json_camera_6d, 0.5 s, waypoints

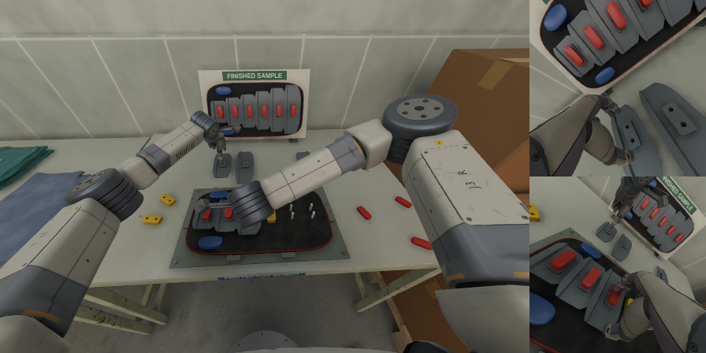R -46 119 541, 0 72 70, -5 -70 72, 63, tips 15 8 124, 24 86 125, 6 85 125, -10 40 63, -22 39 57. L -191 -100 785, 0 72 70, 10 69 -71, 72, tips 15 -3 125, 24 -90 125, 6 -90 125, -10 -40 66, -22 -39 60. Base. Head -4 44. Camera 538, 0 -72 -69
{"right": {"position": [-0.046, 0.119, 0.541], "rotation": [-0.999, 0.030, -0.034, -0.046, -0.697, 0.716], "gripper": 0.063, "thumb": [0.015, 0.008, 0.124], "index": [0.024, 0.086, 0.125], "middle": [0.006, 0.085, 0.125], "ring": [-0.010, 0.040, 0.063], "little": [-0.022, 0.039, 0.057]}, "left": {"position": [-0.191, -0.100, 0.785], "rotation": [0.995, -0.074, 0.069, 0.101, 0.693, -0.714], "gripper": 0.072, "thumb": [0.015, -0.003, 0.125], "index": [0.024, -0.090, 0.125], "middle": [0.006, -0.090, 0.125], "ring": [-0.010, -0.040, 0.066], "little": [-0.022, -0.039, 0.060]}, "base": [0.000, 0.000, 0.000], "head": [-0.070, 0.768]}

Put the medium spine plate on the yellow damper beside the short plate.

{"right": {"position": [-0.046, 0.140, 0.560], "rotation": [-0.999, 0.031, -0.034, -0.046, -0.695, 0.717], "gripper": 0.063, "thumb": [0.015, 0.008, 0.124], "index": [0.024, 0.086, 0.125], "middle": [0.006, 0.086, 0.125], "ring": [-0.010, 0.040, 0.065], "little": [-0.021, 0.039, 0.059]}, "left": {"position": [-0.191, -0.101, 0.785], "rotation": [0.995, -0.073, 0.069, 0.101, 0.693, -0.714], "gripper": 0.072, "thumb": [0.015, -0.003, 0.125], "index": [0.024, -0.091, 0.125], "middle": [0.006, -0.090, 0.125], "ring": [-0.010, -0.040, 0.066], "little": [-0.021, -0.039, 0.059]}, "base": [0.000, 0.000, 0.000], "head": [-0.068, 0.768]}
